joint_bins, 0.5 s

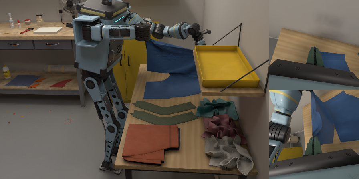R joints 101 -4 -88 127 50 -93 119, 278 138 1104, 53 41 -75, 26 -91 -31, 3. L joints 71 18 -41 61 28 -80 36, 694 260 987, 49 11 -87, 22 -97 0, 3. Torso joints 505. Base. Camera 878 -1830 1717, -31 84 -45, 94 33 -4

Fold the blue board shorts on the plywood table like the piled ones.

128 127 128 127 128 128 128 0 128 128 128 128 128 128 128 12 128 128 127 128
